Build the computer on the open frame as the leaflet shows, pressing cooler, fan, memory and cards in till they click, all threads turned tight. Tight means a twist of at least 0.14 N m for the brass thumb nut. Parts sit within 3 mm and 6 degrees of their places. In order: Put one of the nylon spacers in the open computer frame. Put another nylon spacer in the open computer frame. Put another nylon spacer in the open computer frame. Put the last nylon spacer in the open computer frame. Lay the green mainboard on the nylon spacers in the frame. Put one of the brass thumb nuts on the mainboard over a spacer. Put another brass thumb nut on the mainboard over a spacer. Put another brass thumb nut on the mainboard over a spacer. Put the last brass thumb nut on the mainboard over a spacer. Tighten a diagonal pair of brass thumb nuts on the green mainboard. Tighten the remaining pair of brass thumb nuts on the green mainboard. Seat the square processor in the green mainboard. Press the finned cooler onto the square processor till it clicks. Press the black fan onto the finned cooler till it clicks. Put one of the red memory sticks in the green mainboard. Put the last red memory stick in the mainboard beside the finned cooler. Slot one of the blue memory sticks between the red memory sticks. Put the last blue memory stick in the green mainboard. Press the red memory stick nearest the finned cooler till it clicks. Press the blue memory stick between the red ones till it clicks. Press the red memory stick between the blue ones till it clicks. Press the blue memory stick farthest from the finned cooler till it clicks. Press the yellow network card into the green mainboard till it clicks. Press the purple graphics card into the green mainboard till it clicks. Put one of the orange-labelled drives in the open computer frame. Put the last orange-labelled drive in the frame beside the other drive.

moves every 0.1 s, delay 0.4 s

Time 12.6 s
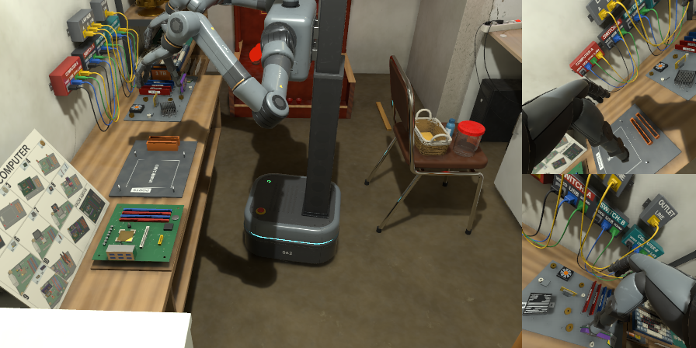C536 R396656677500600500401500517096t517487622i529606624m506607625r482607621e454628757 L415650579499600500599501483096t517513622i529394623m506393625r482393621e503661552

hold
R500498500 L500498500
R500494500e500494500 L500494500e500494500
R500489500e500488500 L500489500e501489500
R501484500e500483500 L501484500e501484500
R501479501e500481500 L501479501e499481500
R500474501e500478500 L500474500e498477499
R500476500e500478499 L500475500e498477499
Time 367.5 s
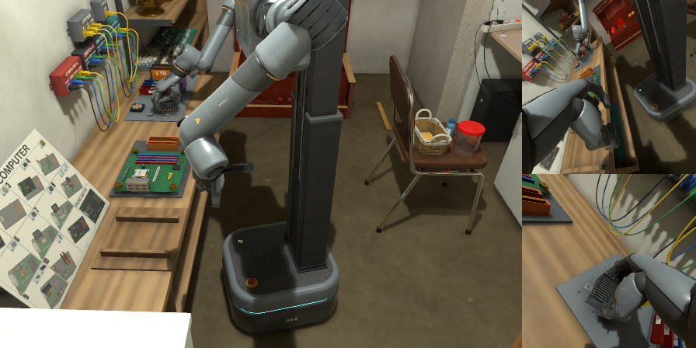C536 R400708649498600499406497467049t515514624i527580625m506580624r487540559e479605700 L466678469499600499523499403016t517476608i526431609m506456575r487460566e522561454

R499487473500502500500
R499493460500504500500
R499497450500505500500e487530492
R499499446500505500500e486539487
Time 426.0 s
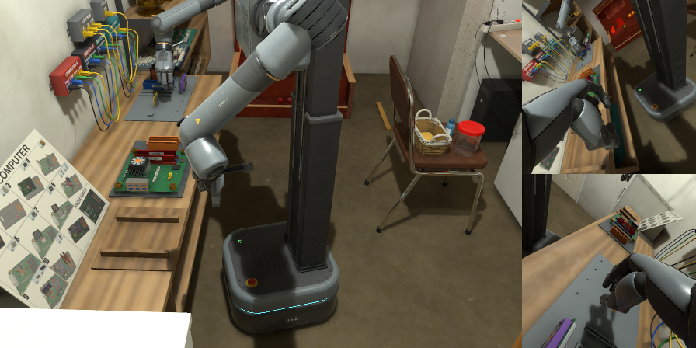C536 R399697675499600501504501400013t517532624i525562625m506562625r487540567e472605699 L466678469499600499523499403016t517476608i526431609m506456575r487460566e522561454

R493501525
R497501514
R499500505
hold
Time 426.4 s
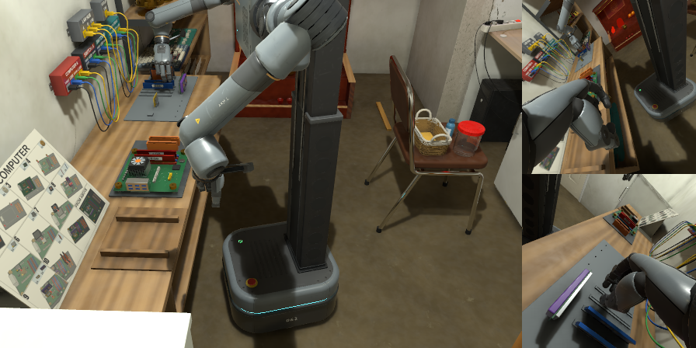C536 R393698696499600501505501400013t517532624i525562625m506562625r487540567e464610696 L466678469499600499523499403016t517476608i526431609m506456575r487460566e522561454

hold
hold
hold
R500506500
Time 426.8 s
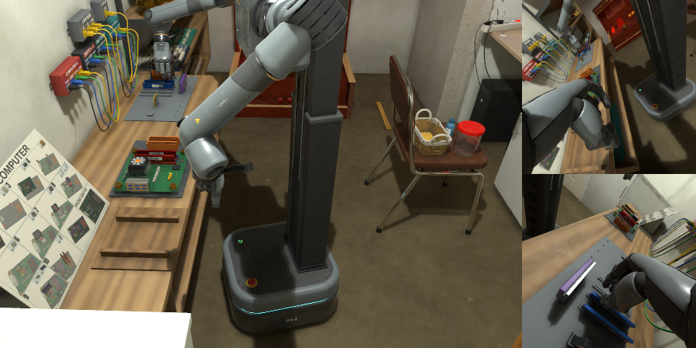C536 R392698701499600502505502400013t517532624i525562625m506562625r487540567e460612693 L466678469499600499523499403016t517476608i526431609m506456575r487460566e522561454

R499512500
R499518499500499500500
R500520499
R500518499
R500511500
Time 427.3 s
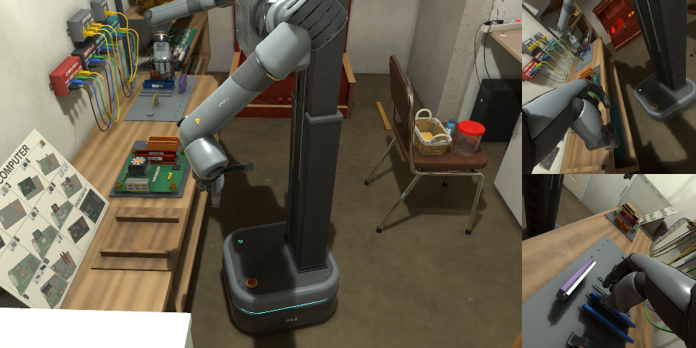C536 R392699701499600502505502400013t517532624i525562625m506562625r487540567e460613693 L466678469499600499523499403016t517476608i526431609m506456575r487460566e522561454

R500506501
R500502500
hold
Rt500504500i500496500m500497500
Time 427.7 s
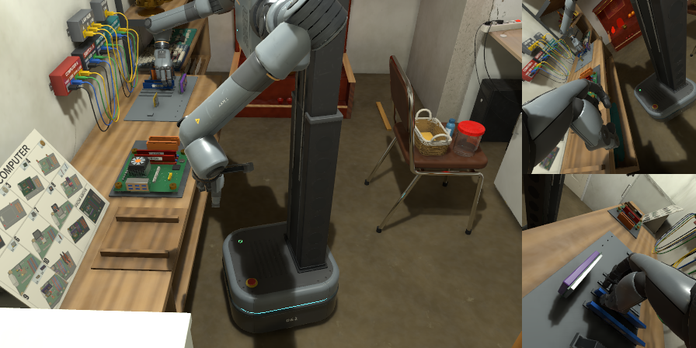C536 R391707701499600502506502400013t517532624i525562625m506562625r487540567e456618689 L466678469499600499523499403016t517476608i526431609m506456575r487460566e522561454

Rt500506500i499494500m500494500
Rt500506500i499494500
Rt500506500i499494500m500494500
Rt500502499i500497499
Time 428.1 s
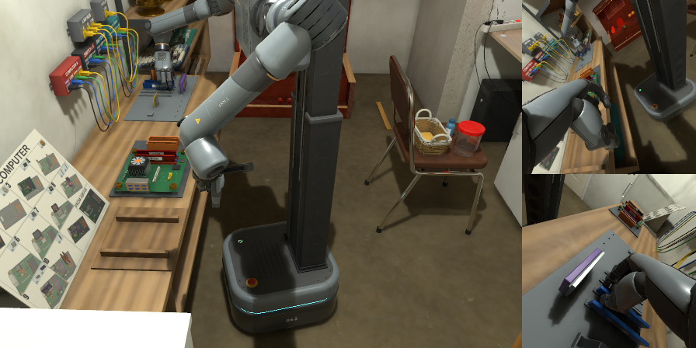C536 R391708701499600502506502400013t517532624i525562625m506562625r487540567e455619688 L466678469499600499523499403016t517476608i526431609m506456575r487460566e522561454

Rt501511496i499493497m500495497r500500499
Rt502522491i499489495m500492495r500500497
Rt503528487i499486494m500489493
Rt503527488r500500497
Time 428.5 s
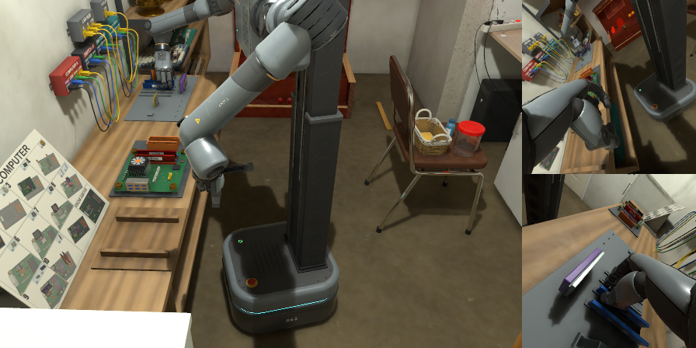C536 R391708701499600502506502400004t517536625i524557626m506556625r487540567e455619688 L466678469499600499523499403016t517476608i526431609m506456575r487460566e522561454

Rr500500497
Rt504525489r500500497
Rr500500497
hold
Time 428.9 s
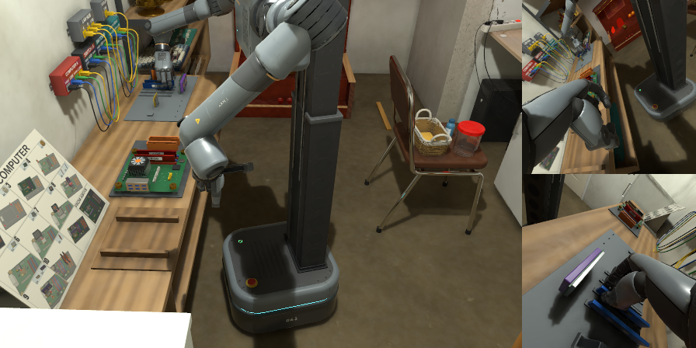C536 R391708701499600502506502400001t517538624i524556625m506555625r487540565e455619688 L466678469499600499523499403016t517476608i526431609m506456575r487460566e522561454

R500499500r500500497
R500494501
R500487501
R501482500r500501499
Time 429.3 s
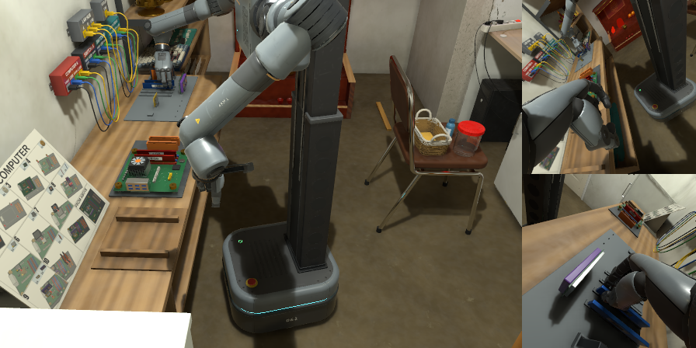C536 R391708701499600502506502400001t517538623i524556625m506555624r487540561e455619688 L466678469499600499523499403016t517476608i526431609m506456575r487460566e522561454

R502479498
R501478496e510482511
R502478494r500501499
R502480490
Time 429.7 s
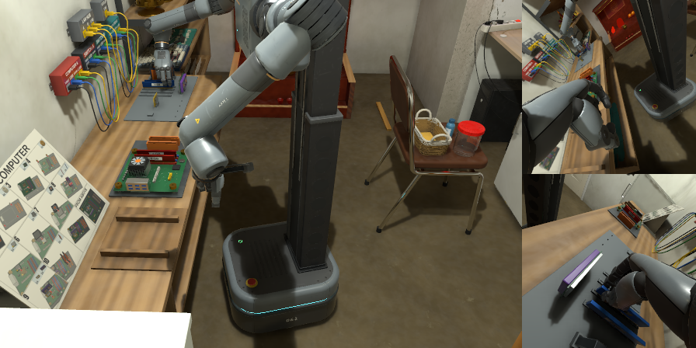C536 R391705701499600502506502400001t517538623i524556625m506555624r487540558e456617690 L466678469499600499523499403016t517476608i526431609m506456575r487460566e522561454

R504482485
R507484474499500500500
R510486463
R512492454498500500500
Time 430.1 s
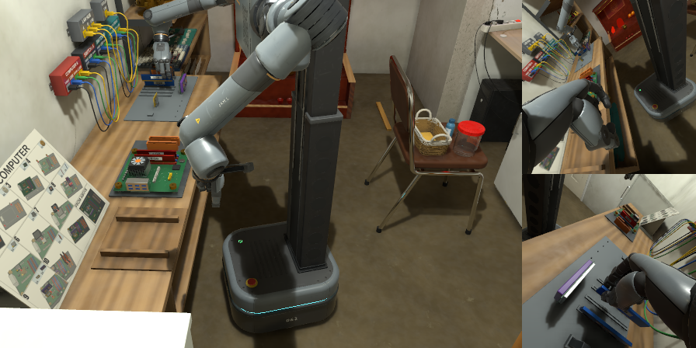C536 R392696699499600503506503400001t517538623i524556625m506555624r487541557e461610695 L466678469499600499523499403016t517476608i526431609m506456575r487460566e522561454

R513497450
R514500448498500499500e509487504
R513500448
R513500448
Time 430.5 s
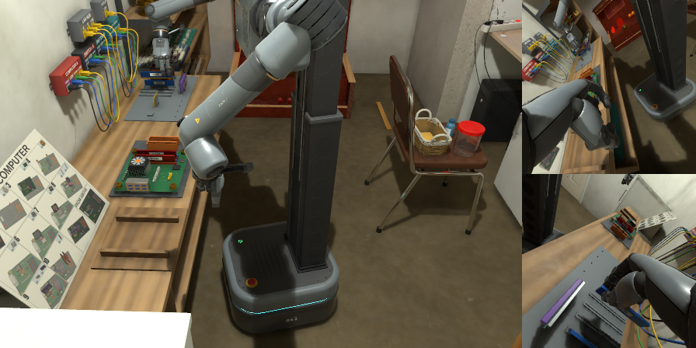C536 R395689689499600502506502400001t517538623i524556625m506555624r487542557e468603699 L466678469499600499523499403016t517476608i526431609m506456575r487460566e522561454

R514500448498500500500
R514500448
R513499447498500500500e496501499
R513499448e493503498
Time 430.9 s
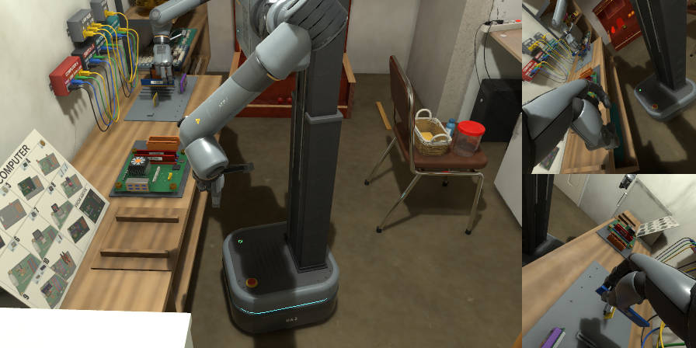C536 R401689666500600500506500400001t517538623i524556625m506555624r487542557e471598700 L466678469499600499523499403016t517476608i526431609m506456575r487460566e522561454

R514500448498500499500e493509497
R514500448
R513500447
R513500448499500500500
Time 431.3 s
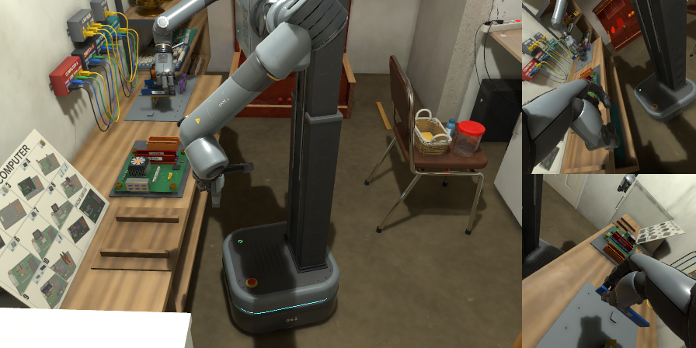C536 R406689644500600499506499400001t517538623i524556625m506555624r487542557e471598700 L466678469499600499523499403016t517476608i526431609m506456575r487460566e522561454

R514500447498500500500
R514500448498500500500
R514499448
R514499448499500500500
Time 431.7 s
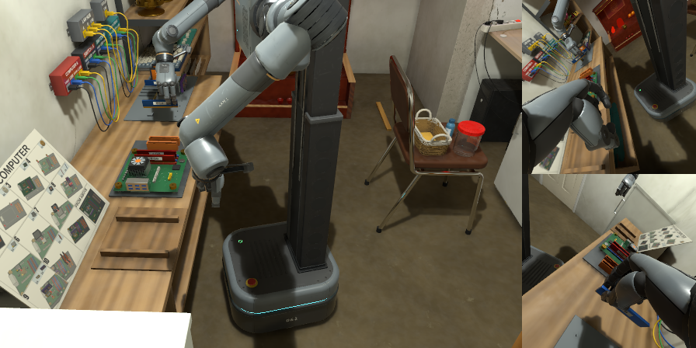C536 R412689621501600497506497400001t517538623i524556625m506555624r487542557e468603698 L466678469499600499523499403016t517476608i526431609m506456575r487460566e522561454

R514500447498500500500
R513500448
R513500448499499500500
R513500448498499500500
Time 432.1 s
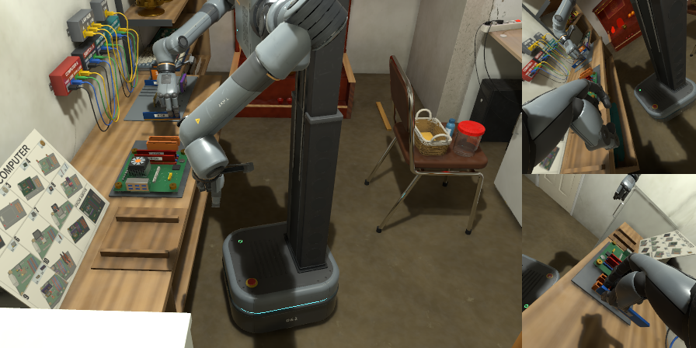C536 R418689598502600496506495400001t517538623i524556625m506555624r487542557e464616693 L466678469499600499523499403016t517476608i526431609m506456575r487460566e522561454

R514502450
R512510459499500500500
R508518471
R504520485
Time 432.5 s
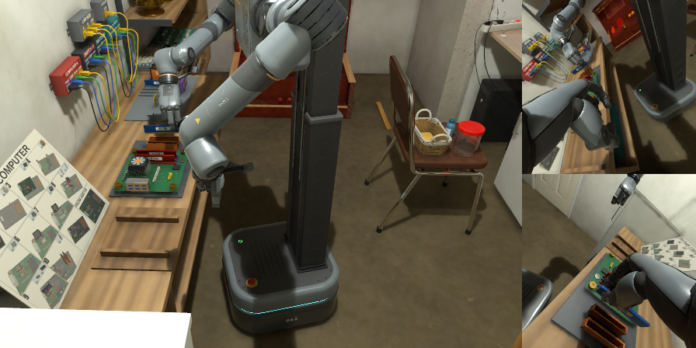C536 R424689576503600494507494400001t517538623i524556625m506555624r487542557e459632681 L466678469499600499523499403016t517476608i526431609m506456575r487460566e522561454

R501516496
R500509501
R500503502
hold
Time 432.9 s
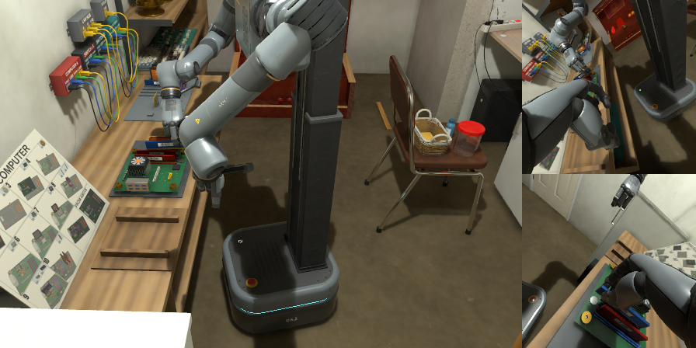C536 R429693557503600493507493401001t517538623i524556625m506555624r487542557e457643667 L466678469499600499523499403016t517476608i526431609m506456575r487460566e522561454

hold
hold
R500502499501501500500
R499503498503501500500
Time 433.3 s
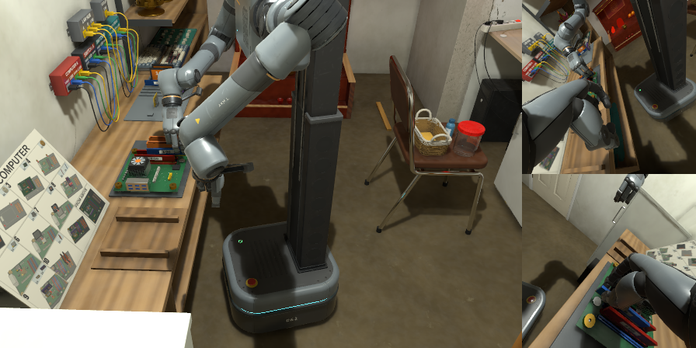C536 R429698556503600492507492401001t517538623i524556625m506555624r487542557e457644666 L466678469499600499523499403016t517476608i526431609m506456575r487460566e522561454

R499504498505501500500
R499504498505501500500
hold
hold
